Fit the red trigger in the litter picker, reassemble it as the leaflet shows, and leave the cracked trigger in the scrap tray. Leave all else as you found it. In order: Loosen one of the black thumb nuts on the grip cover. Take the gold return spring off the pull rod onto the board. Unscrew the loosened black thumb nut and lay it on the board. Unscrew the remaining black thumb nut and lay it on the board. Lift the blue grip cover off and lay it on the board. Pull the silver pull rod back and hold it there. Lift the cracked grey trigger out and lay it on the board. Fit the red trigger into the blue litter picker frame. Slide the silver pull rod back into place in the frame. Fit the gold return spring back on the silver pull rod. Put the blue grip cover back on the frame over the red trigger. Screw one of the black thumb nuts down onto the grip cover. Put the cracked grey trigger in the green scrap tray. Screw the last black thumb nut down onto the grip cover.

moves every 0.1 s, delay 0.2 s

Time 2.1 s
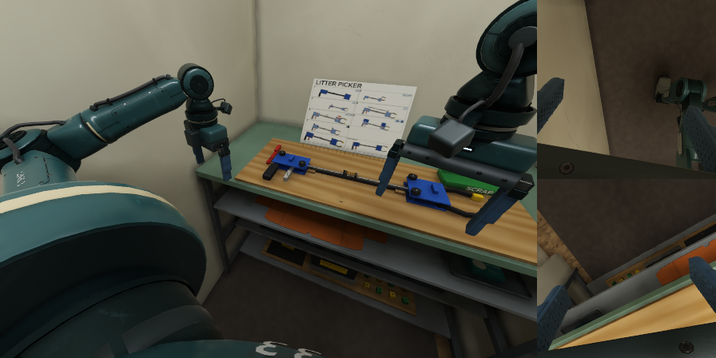C536 R557554306500600501425499567110e597510243 L459574361501600501575500434110e399542321 E542537

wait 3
L500501500500502500500
L500502500499503499500
L500503499499504499500
L501503499499504499500
L501503499499505499500
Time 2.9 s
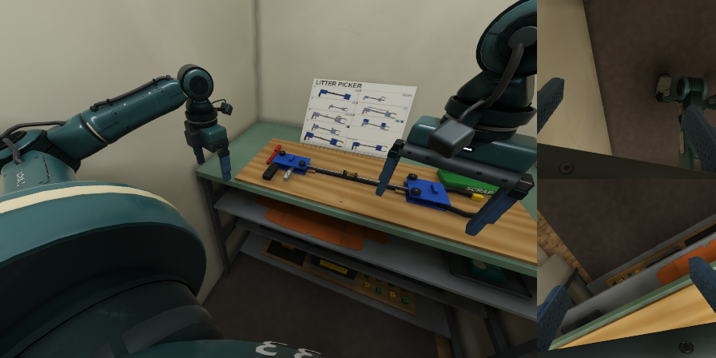C536 R557554306500600501425499567110e597510243 L459575361501600500573499432110e399542321 E542537

Re500500500 L501504500499507498500e500506499
L502506499499508497500e500508499
L503506499499509497500e500507499
L503506499498510497500e500507499
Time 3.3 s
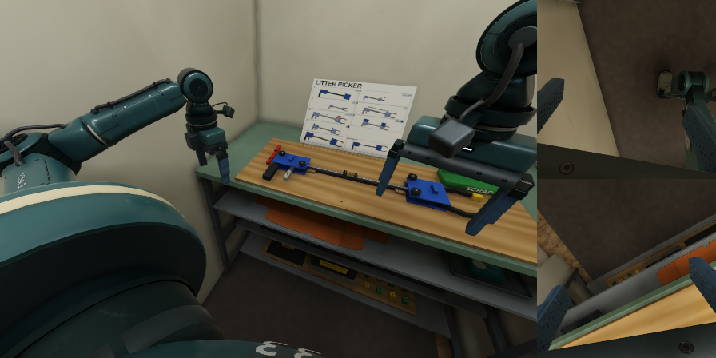C536 R557554306500600501425499567110e597510243 L459577361504600498566496425110e399543321 E542537

L504507499498511497500e502506501
L505508498498512496500e501507500
L506509497498513496500e501508500
L508508497499514495500e503510501
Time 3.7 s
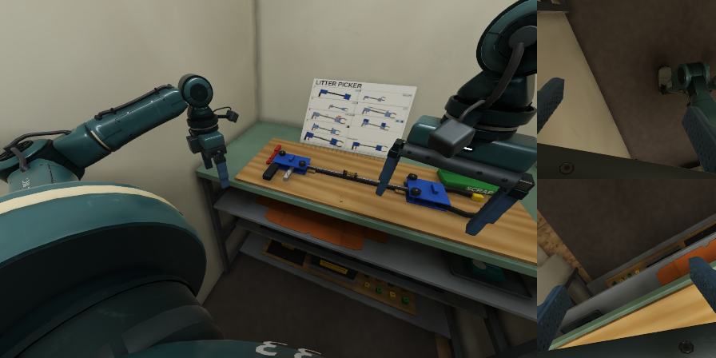C536 R557554306500600501425499567110e597510243 L461579360507600495554492416110e399546321 E542537

L510508498499515495500e502509501
L512509497499516494500e505509503
L513510496499518494500e506510504
L515509496499519493500e506510504
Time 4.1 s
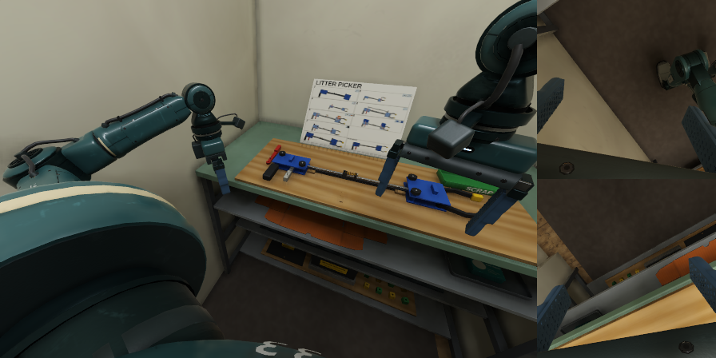C536 R557554306500600501425499567110e597510243 L465583359513599491534487407110e400550321 E542537

L517509496499519493500e507510505
L519509496500520493500e507510505
L520508495501522493500e510510507
L522507494501523492500e512511508
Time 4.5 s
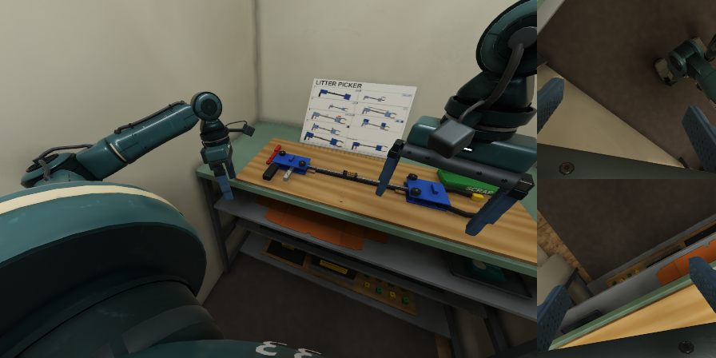C536 R557554306500600501425499567110e597510243 L472587358519597485505484401110e403554323 E542537

L524506494501523492500e512508509
L524505494502523492500e514506510
L525504494503524492500e514504510
L526503493503525492500e515502511
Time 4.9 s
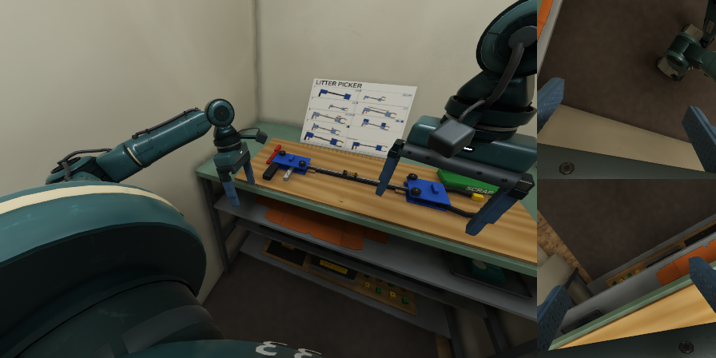C536 R557554306500600501425499567110e597510243 L482590355524595480470487405110e407558326 E542537

L526502493503526492500e516500512
L525501493504526493500e516498512
L524500493505525493500e516496512
L524499493506525494500e516494512
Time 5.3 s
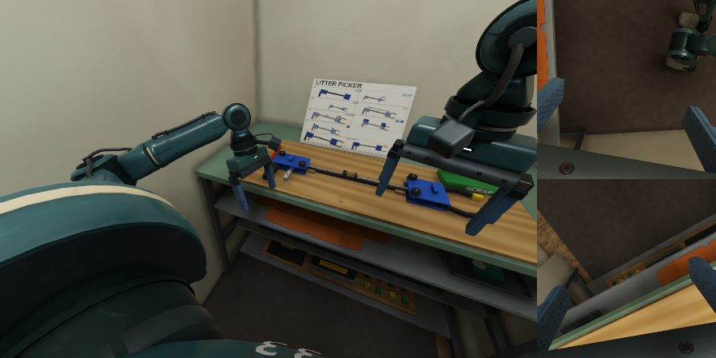C536 R557554306500600501425499567110e597510243 L493591352525593475436497423110e414559331 E542537

L522498494506525494500e515493511
L521497494506525495500e516491511
L519497495506525496500e516488511
L517496496507524496500e515486510
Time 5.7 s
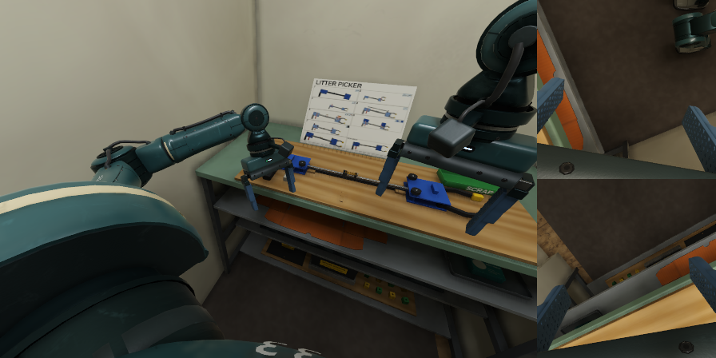C536 R557554306500600501425499567110e597510243 L504590349523594474411510456110e422556337 E542537

L515496497507523497500e513485509
L513496498507523498500e512485508
L511495499507522498500e512484507
L509495500507520499500e511483506
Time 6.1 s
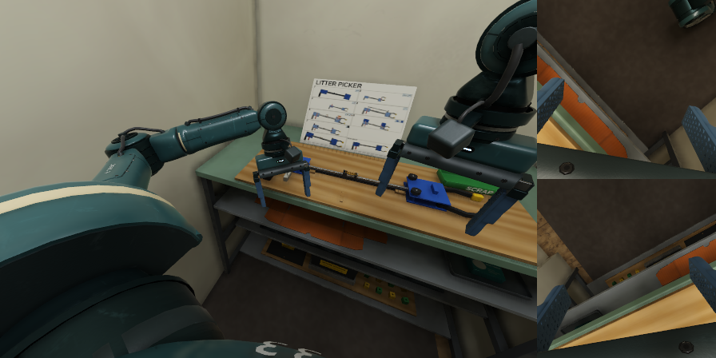C536 R557554306500600501425499567110e597510243 L510588348518596477402516491110e429550341 E542537

L506496502507519500500e509482505
L505496503507519500500e508481504
Re500499500 L503495504506517500500e507480503
Re500500499 L502494505506516501500e506480502
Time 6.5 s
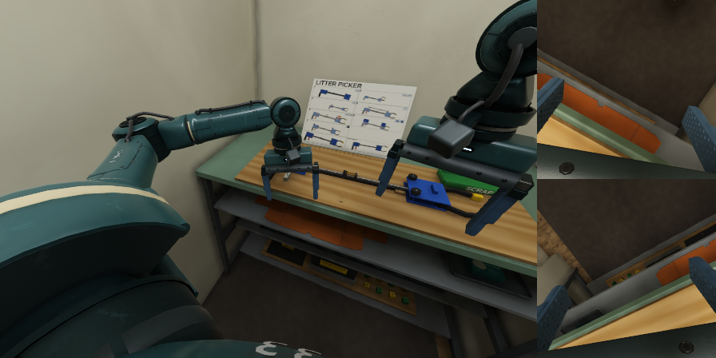C536 R557554306500600501425499567110e597510243 L513587349513598482403516518110e432544343 E542537

L501495506506514501500e505482501
L500494506506513501500e506484501
L498494507505512502500e504484500
L497495507505511502500e503483499
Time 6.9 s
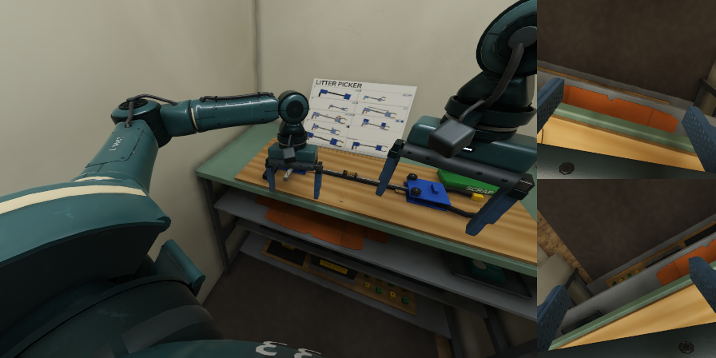C536 R557554306500600501425499567110e597510243 L514585351508599488410512541110e435536344 E542537

L498496507505510502500e503486499
L497495506504508502500e503487499
L497495506503507502500e500487498
L497496506503506501500e500490498
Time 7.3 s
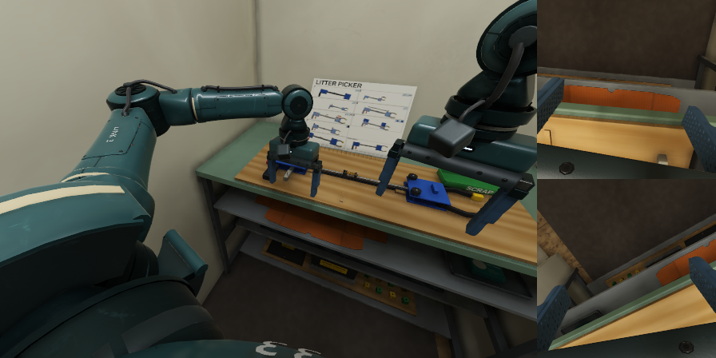C536 R557554306500600501425499567110e597510243 L513582354503600495417506556110e436530344 E542537

L497497505503505501500e501493499
L498497504502504501500e500494499
L498498503501503501500e501494499
L499499502501502501500
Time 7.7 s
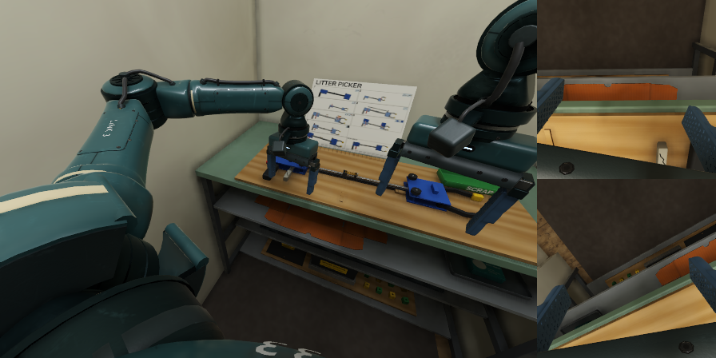C536 R557554306500600501425499567110e597510243 L511581356501600499422501563110e437525343 E542537

hold
hold
hold
B504500502
B513500507
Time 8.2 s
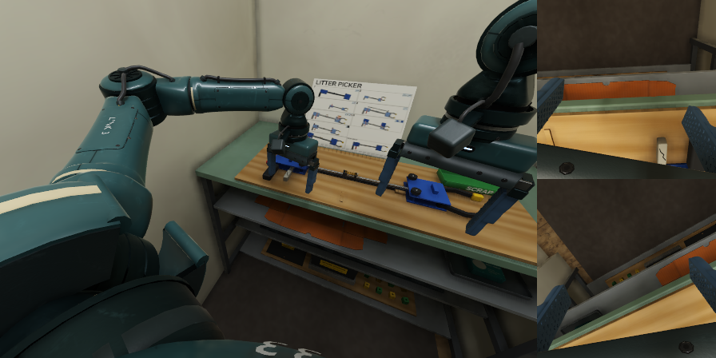C536 R557554306500600501425499567110e597510243 L511580357500600500424500564110e437524343 E542537

B525500514
B537500520
L500501501 B547500525
B554501529
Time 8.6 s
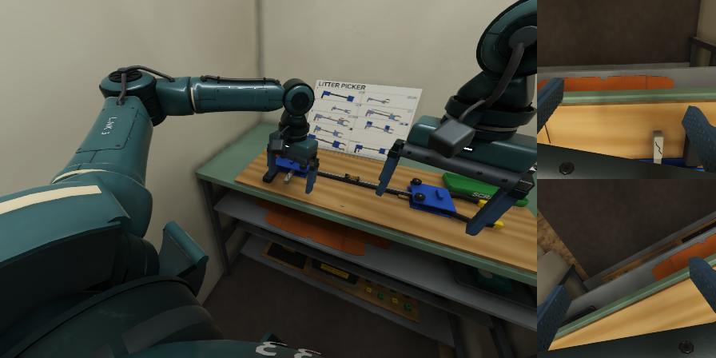C536 R557554306500600501425499567110e596510241 L511580357500600500424500564110e437524342 E542537

B561501532
B565502534
B567502536
B568502537
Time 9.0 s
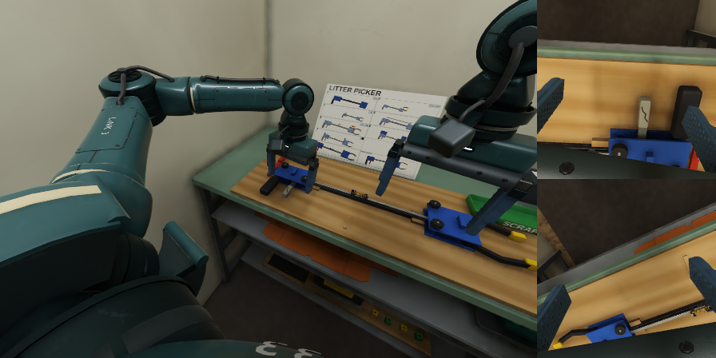C536 R557554306500600501425499567110e595510239 L511580357500600500424500564110e436524341 E542537

B566501536
B563501534
B557501531
B549501527
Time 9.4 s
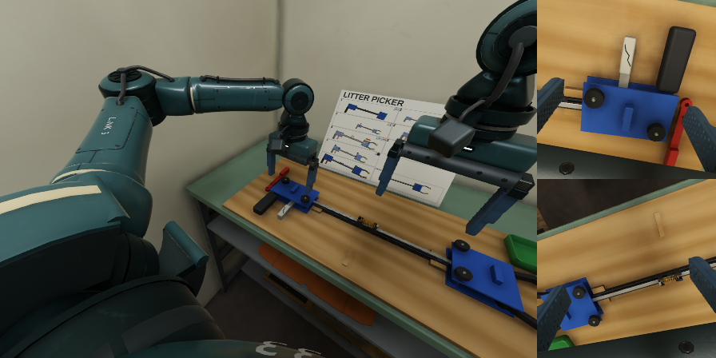C536 R557554306500600501425499567110e596510243 L511580357500600500424500564110e436524343 E542537

B540501522
B530500516
B519500510
hold
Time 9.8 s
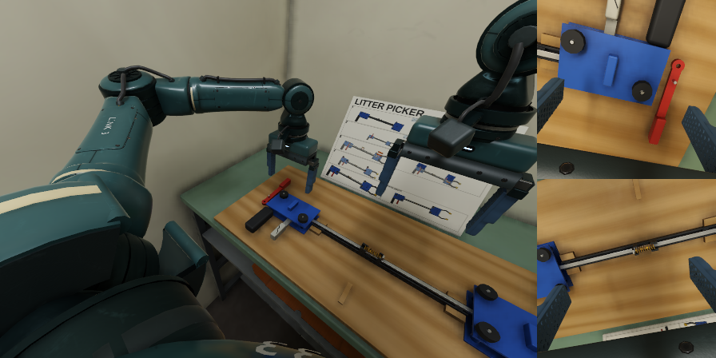C536 R557554306500600500425499567110e595510241 L511580357500600500424500564110e436524342 E542537

hold
hold
hold
hold
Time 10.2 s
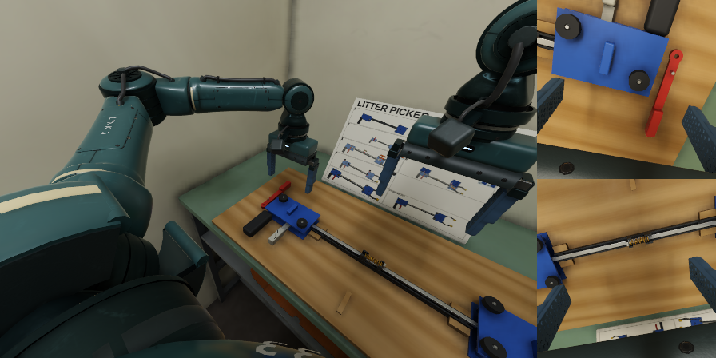C536 R557554306500600501425499567110e597510243 L511580357500600500424500564110e437524343 E542537

hold
hold
E492501
E468505
E435510
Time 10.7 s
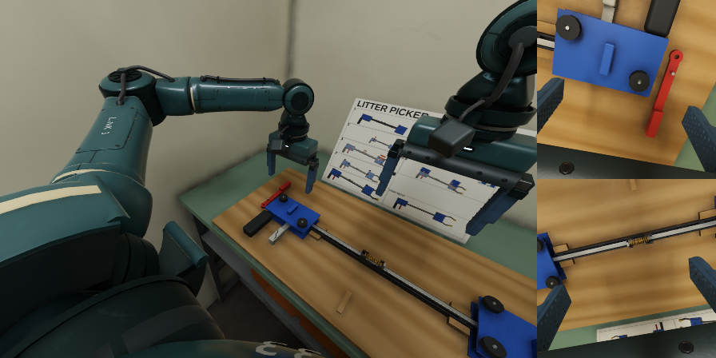C536 R557554306500600501425499567110e597510243 L511580357500600500423500564110e437524343 E542537

E403515
E385517
E385517
E403515
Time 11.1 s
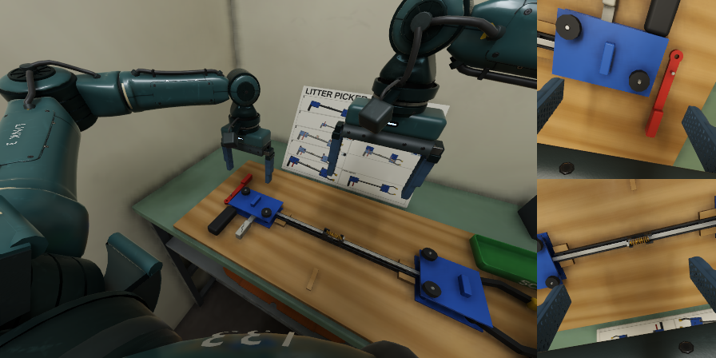C538 R534553319500600501410499544110e589509269 L475579356500600500409500541110e408523323 E526539

E437510
hold
hold
hold
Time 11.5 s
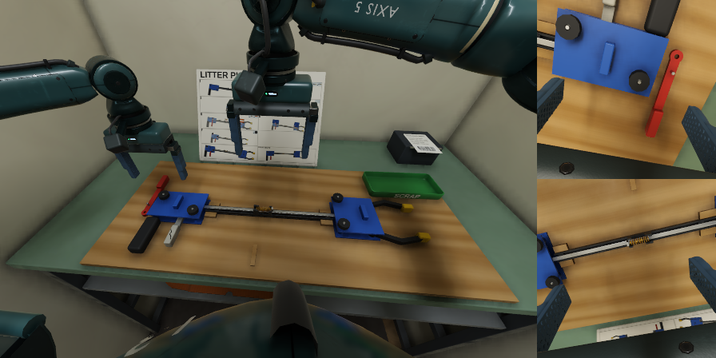C541 R497552327499600500400499507110e567508302 L429578339500600500400500504110e379522282 E504543

hold
hold
hold
R498519503500522500460 L495521502500522500460
R496538505500543500460 L490539504500540499460
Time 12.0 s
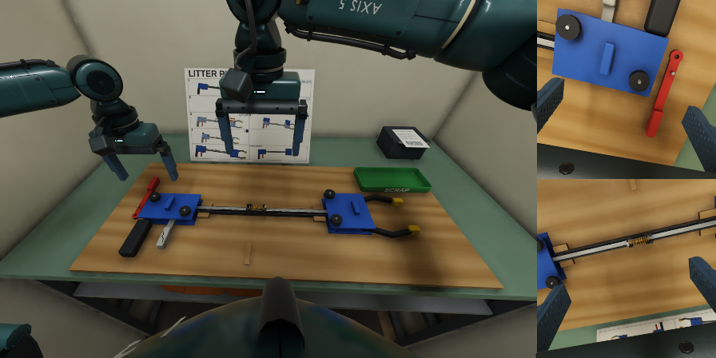C542 R494552327499600500400499504110e565508304 L426578337500600500400500501110e378521280 E502543

R495546507500552500460 L491532503500530499460
R495545506500553500460 L497511501500512500460
R496545505500554500460 L500500499501502500460
R496546506500554500460e491512505 L500499500500500500465
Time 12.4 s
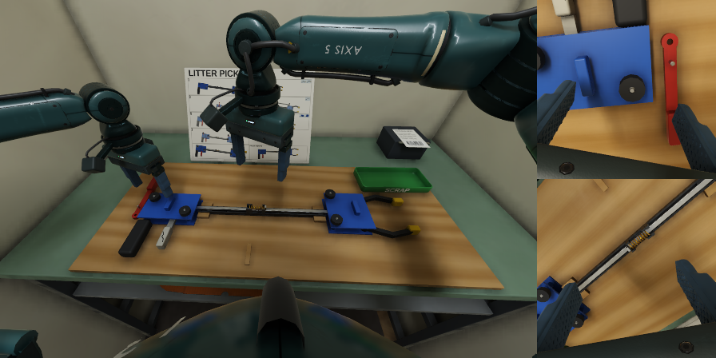C542 R492569330500600500426500567079e564513306 L423589338500600500408500539082e377527280 E502543

R495546507500554500465e490511504
R495541506500550500500
R498526504500532500500
R499509502500512500500
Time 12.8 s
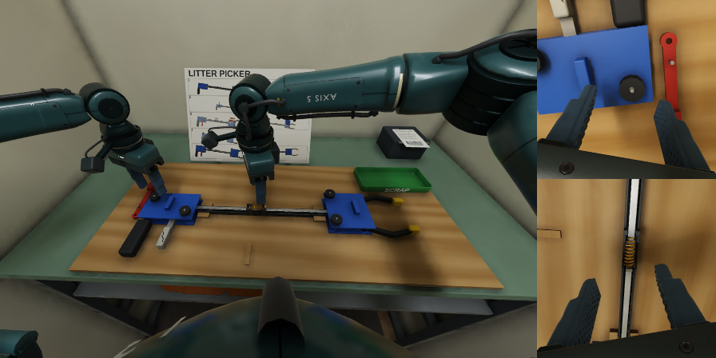C542 R491586332500600500484500599047e561516307 L423589338500600500408500540050e377526280 E502543

hold
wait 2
R500500500
R499503500501500500488 L498504499501500500496
R497509500 L496512499e497501496
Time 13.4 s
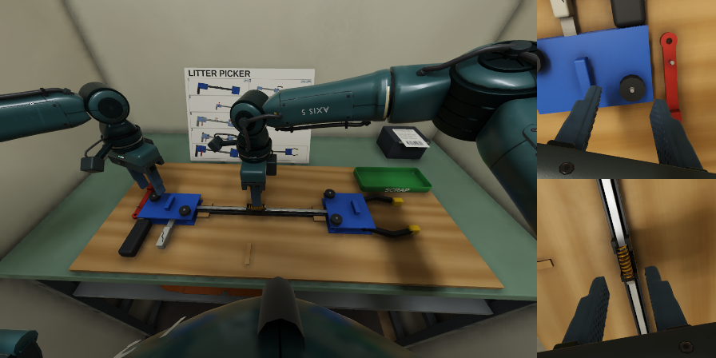C542 R490590333500600500503500600035e559519308 L423588338500600500408500539047e377526280 E502543

R497514499 L495518499e498502498
R499515500 L498519500
R500512500 L500515500500500500460
L500508500500500501460
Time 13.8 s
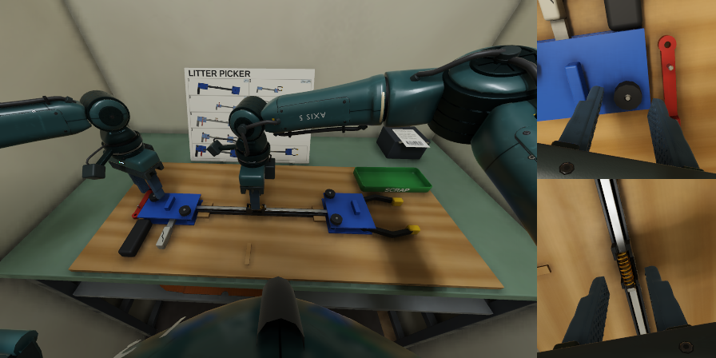C542 R489594333500600501503499600035e558520308 L422593338500600500408500539043e376527279 E502543

L500502500501500500466
hold
hold
R500500500
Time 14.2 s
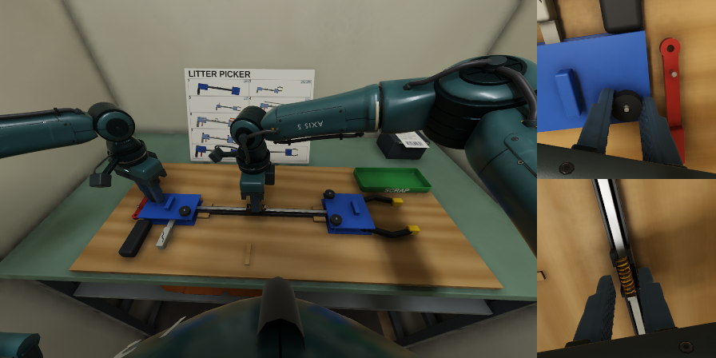C542 R489597333500600501503499600023e557522309 L422597338500600501408499540024e376529279 E502543

R500504500 L500500500500487500500
R500510500 L500500500500465500500
R500510500 L500500500499449500500e501498501
R500505500 L500500500499443500500
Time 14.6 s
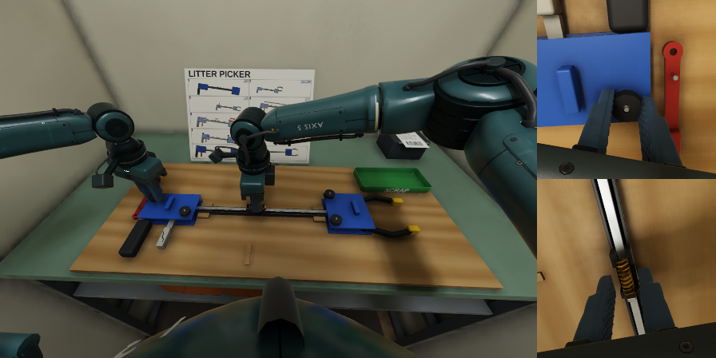C542 R489598333500600501503499600023e557522309 L422597338500600501404499527024e376529279 E502543

R500501500500500500477 L500500500500442500500
L500500500499442500500e501498501
L500500500499443500500
L500500500499442501500
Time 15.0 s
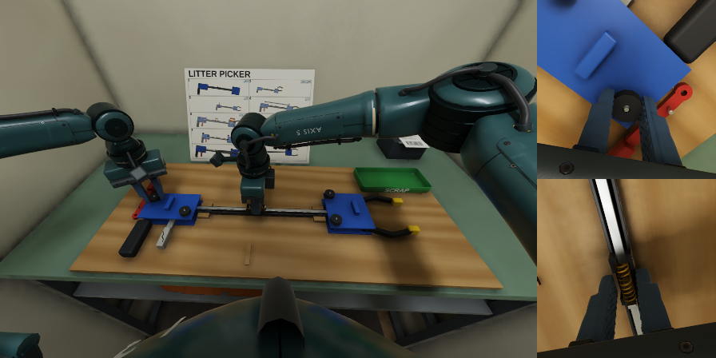C542 R489600333500600500503500600015e557524309 L422597338500600501415501448024e376529279 E502543

L500500500499442501500e501498501
L500500500499442500500
L500500500499442500500
L500500500499442500500e501497501
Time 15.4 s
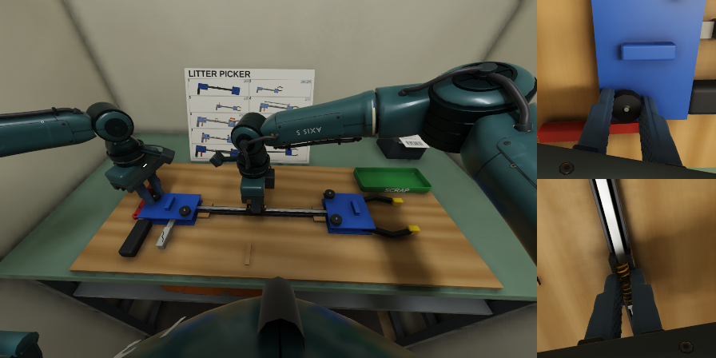C542 R489600333500600500503500600010e557524309 L422597338500600501482501402024e376528279 E502543

L500500500499442500500
L500500500499442500500
L500500500499443500500e501498501
L500500500499442500500
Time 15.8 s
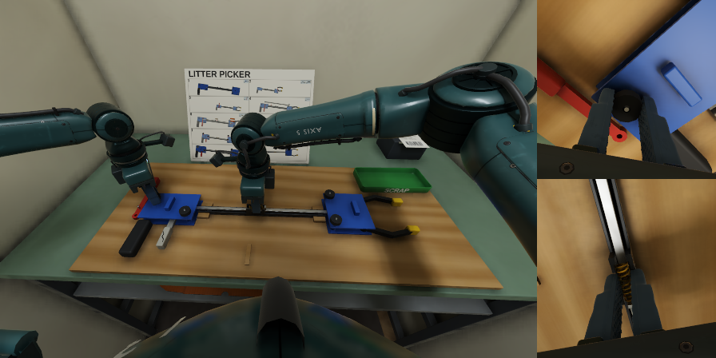C542 R489600333500600501503499600010e557524309 L422597338499600501569501428024e376527279 E502543

L500500500499442500500
L500500500499442500500e501498501
L500500500500443500500
L500500500500443500500
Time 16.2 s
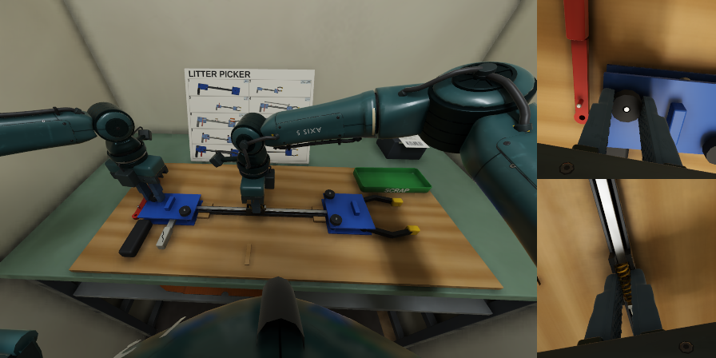C542 R489600333500600501503499600010e557524309 L422597338499600501600501504024e376527279 E502543

L500500500500443500500e501496500
L500500500500442500500
L500500500499442500500
L500500499499442500500
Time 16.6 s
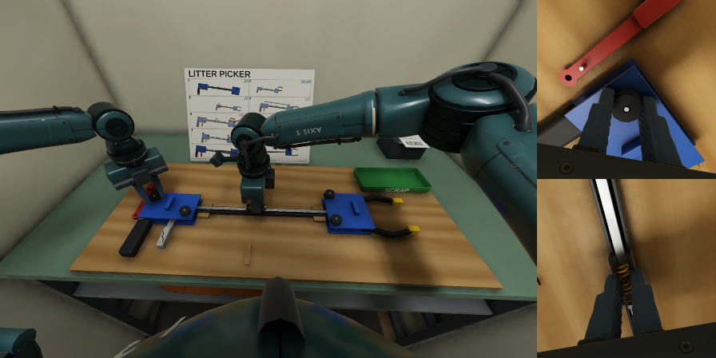C542 R489600333500600501503499600010e557524309 L422597338500600501572500570024e377526279 E502543

L500500499499442500500e501498501
L500500499499443500500
L500500500499455500500
L500500500499477500500
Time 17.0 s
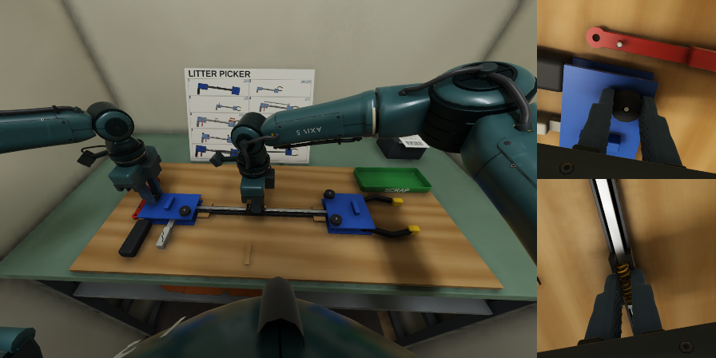C542 R489600333500600500503500600010e557524309 L422597338500600501496499600024e377525279 E502543

hold
hold
L500500500499500500513
hold
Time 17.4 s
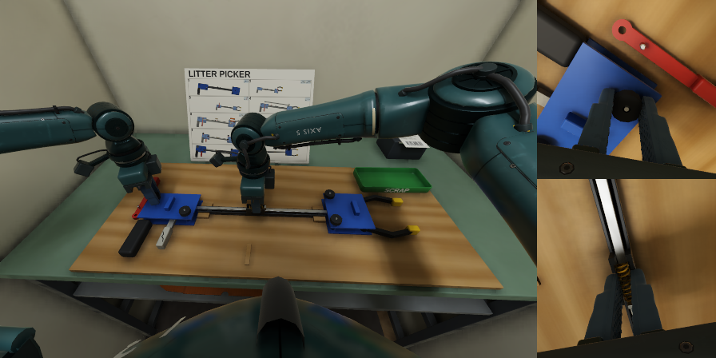C542 R489600333500600500503500600010e557524309 L422597338500600501466499594024e377525279 E502543

hold
hold
R500499500 L500500499500504500500
R500491500 L500500500500524500500e500496499
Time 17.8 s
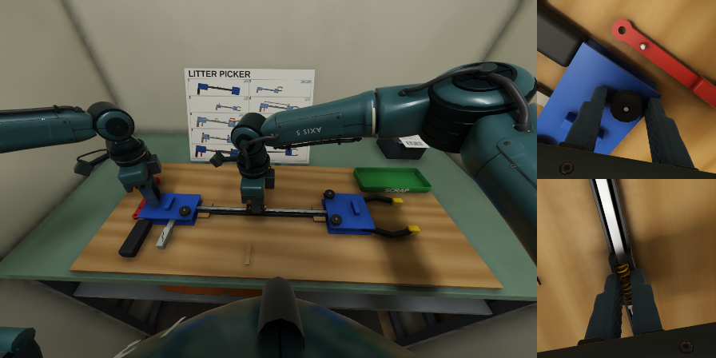C542 R489600333500600500503500600010e557524309 L422597338500600501466499594037e377525280 E502543

R501483503 L500500500500546500500
R508484514 L500499500500557500500
R515491526 L500500500500560499500
R517504530 L500500500500560499500e499501499
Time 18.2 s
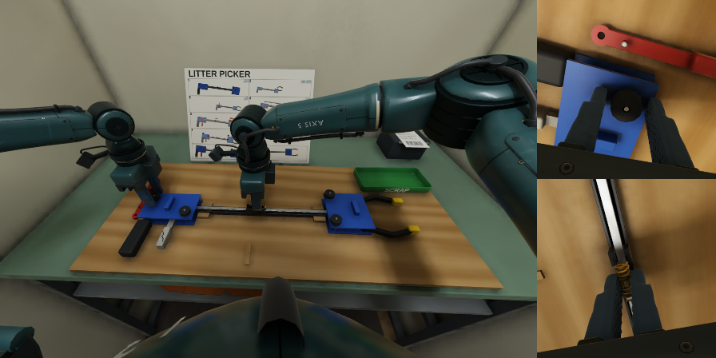C542 R490596334500600501503499600010e557522309 L422597338499600501509499600037e377525280 E502543

R515516525 L500500500500560500500
R509524514 L500500500501559500500
R503525505 L500500500500559500500e500501500
R499516500 L500500500500559500500
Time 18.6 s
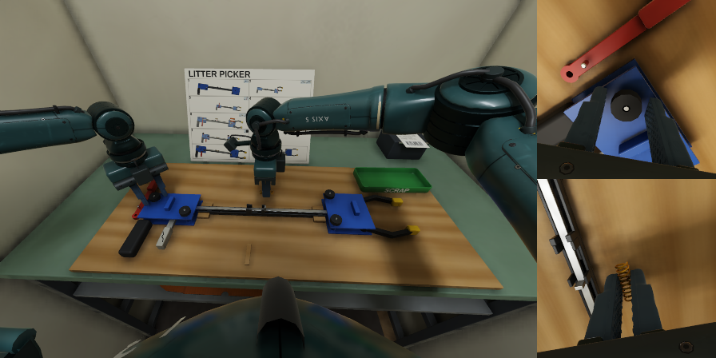C542 R497601345500600500504500600010e560527309 L422597338499600501588500547037e376526279 E502543

R500506500500500500513 L500500500500560499500
R500500500 L500500500500560499500e500500500
L499500500500560500500
L500499501501559500500
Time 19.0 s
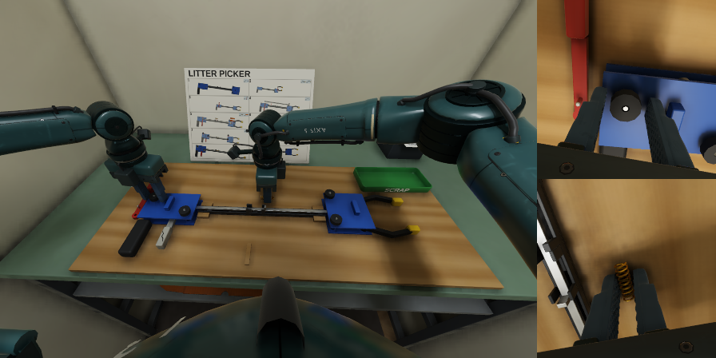C542 R497604345500600500503500600019e559529310 L422597338500600501596500474037e376527279 E502543

L500501500500559500500e500500500
L500500500500560500500
L500499500500559500500
L500500500500559500500
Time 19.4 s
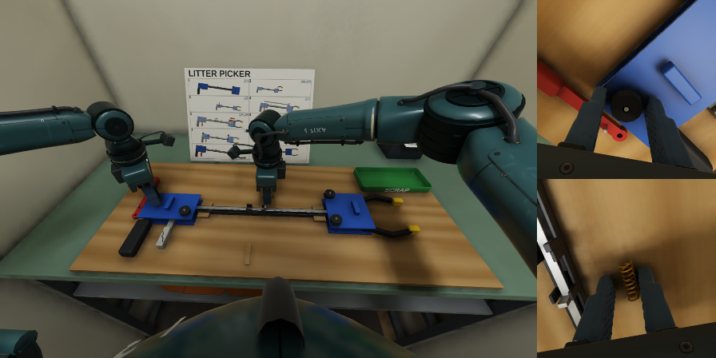C542 R497604345500600500503500600023e559529310 L422597338500600501542501409037e376527279 E502543

L500500500500560500500e500500500
L500500500500560499500
L500500500500560499500
L500501500500559500500e499500499
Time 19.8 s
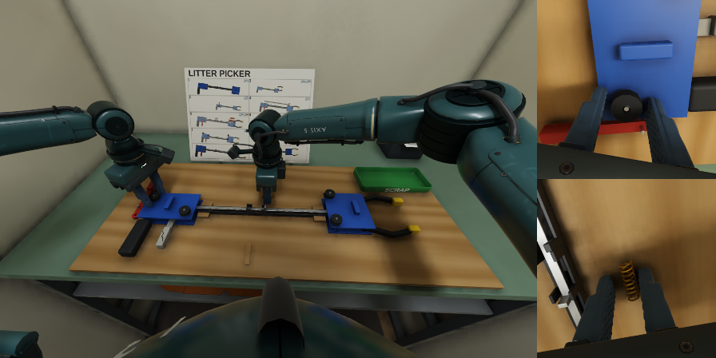C542 R496604345500600500503500600023e559529310 L422596338500600501448500414037e376527279 E502543

L500500500501556500463
L501499500500536500500
L500500500500514500500
hold
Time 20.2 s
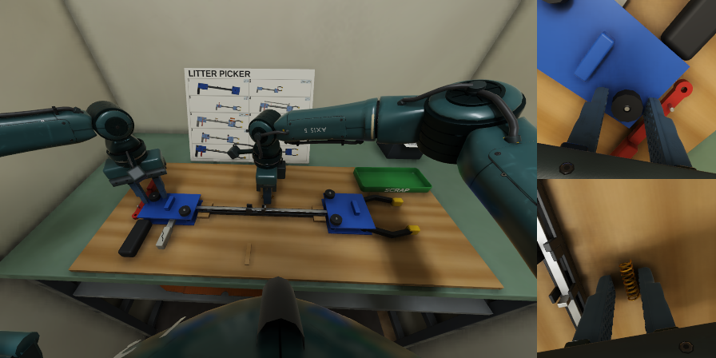C542 R496604345500600500503500600023e559529310 L422596338499600501405500468030e376528279 E502543

hold
hold
R500498500 L500500500500496500500
R502484499 L500500500500476500500
R507471496500500500491 L500500500500454500500e500496499
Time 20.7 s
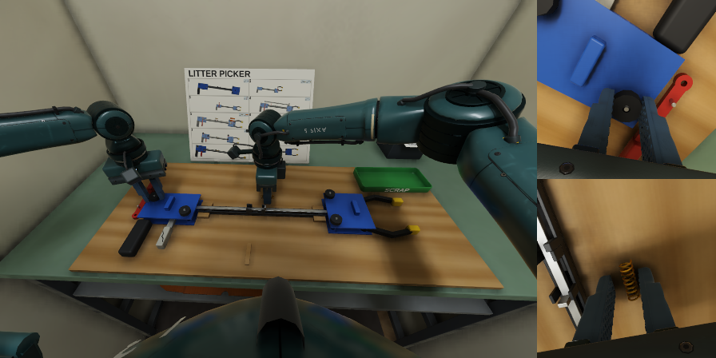C542 R497604345500600500503500600023e559529310 L422596338499600501404499472024e376528279 E502543

R520471486 L500500500500442500500
R533479476 L500500500500440500500
R541486471 L500500500500440500500
R540491471e544485484 L500500500500440500500e500498500
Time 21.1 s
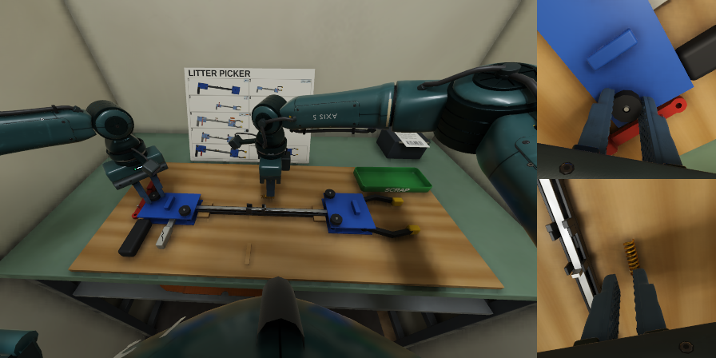C542 R500595342500600500503500600014e565523308 L422596338500600501433500426024e376527279 E502543

R526496481 L500500500500440501500
L500500500500440501500
L500500500499441500500e501498501
L500500500499441500500
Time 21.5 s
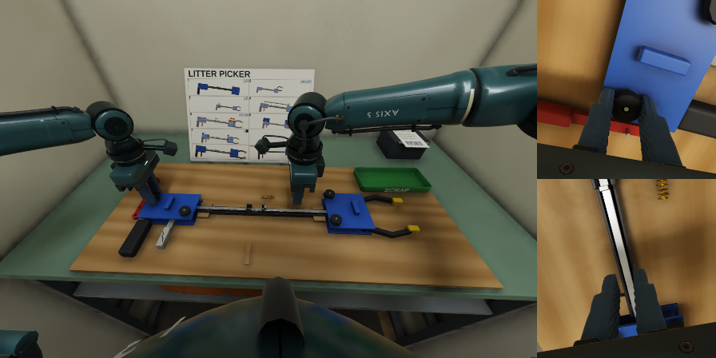C542 R515591332500600501503499600014e582517303 L422597338500600501524501403024e376528279 E502543

R500500500 L500500500499440500500
L500500500499440500500e501496500
L500500499499440500500
L500500499499440500500
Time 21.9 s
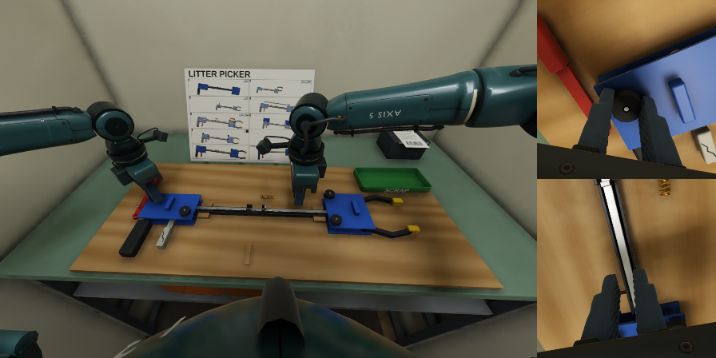C542 R515591332500600500503500600014e582517303 L422597338500600501584501446024e376527279 E502543

L500500500499440500500
L500500500499440500500e501497501
L500500500499440500500
L500500500500441500500
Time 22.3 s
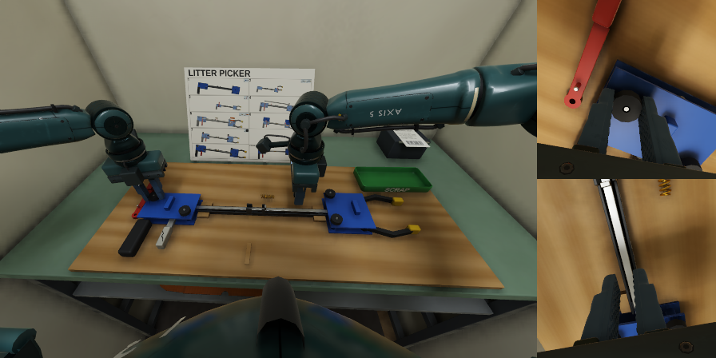C542 R515591332500600500503500600014e582517303 L422596338499600501592500540024e377526279 E502543

L500500500500441500500e501498501
L500500500499440500500
L500500500499440500500e501495500
L500500499499445500500
